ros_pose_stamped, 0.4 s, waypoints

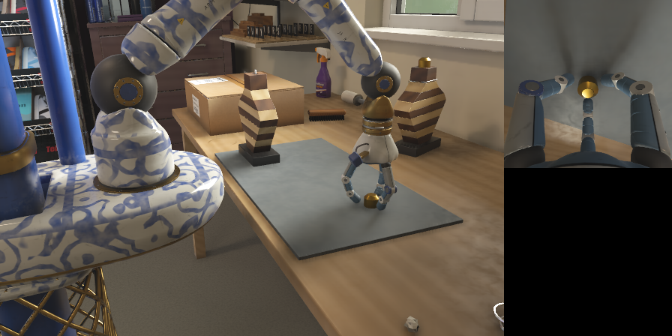R 535 -68 26, -1 1 -100, -2 100 1, 46, tips 0 -32 146, 26 15 145, -26 15 145. Base. Camera 28 -791 431, 29 89 -36, 94 -33 -4
pose: {position: {x: 0.5353, y: -0.0679, z: 0.0258}, orientation: {x: 0.010, y: -1.000, z: -0.003, w: 0.005}}
gripper: {position: 0.0456}
thumb: {thumb_x: 0.0000, thumb_y: -0.0322, thumb_z: 0.1459}
index: {index_x: 0.0261, index_y: 0.0153, index_z: 0.1451}
middle: {middle_x: -0.0259, middle_y: 0.0150, middle_z: 0.1451}
base: {forward: 0.0000, left: 0.0000, turn_left: 0.000}

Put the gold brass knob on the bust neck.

pose: {position: {x: 0.5351, y: -0.0678, z: 0.0259}, orientation: {x: 0.011, y: -1.000, z: -0.003, w: 0.005}}
gripper: {position: 0.0391}
thumb: {thumb_x: 0.0000, thumb_y: -0.0276, thumb_z: 0.1463}
index: {index_x: 0.0225, index_y: 0.0125, index_z: 0.1459}
middle: {middle_x: -0.0212, middle_y: 0.0126, middle_z: 0.1462}
base: {forward: 0.0000, left: -0.0001, turn_left: 0.000}
